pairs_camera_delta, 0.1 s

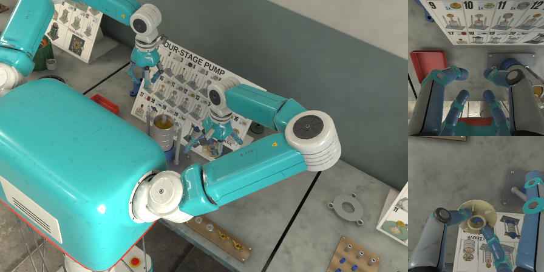R 26 33 1112, -13 66 74, -28 -74 62, 22, tips 0 -17 123, 83 0 118, 0 19 123, -87 0 116. L -186 -178 1197, -12 66 74, 97 -7 22, 34, tips 0 24 124, 24 0 123, 0 -23 123, -24 0 123. Base. Camera 1004, 13 -67 -74

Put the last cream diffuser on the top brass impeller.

R: position x=-27 y=-41 z=-16 rotation rx=-0.2 ry=+0.6 rz=+0.8 grip=-15 thumb thumb_x=+0 thumb_y=+4 thumb_z=-2 index index_x=-1 index_y=+0 index_z=+0 middle middle_x=+0 middle_y=-6 middle_z=-2 ring ring_x=-1 ring_y=+0 ring_z=-1 | L: position x=-30 y=-24 z=+39 rotation rx=+0.1 ry=-0.1 rz=+0.1 grip=-1 index index_x=+0 index_y=+0 index_z=+0 middle middle_x=+0 middle_y=+0 middle_z=+0 ring ring_x=+0 ring_y=+0 ring_z=+0 | base forward=+0 left=+0 turn_left=+0.0
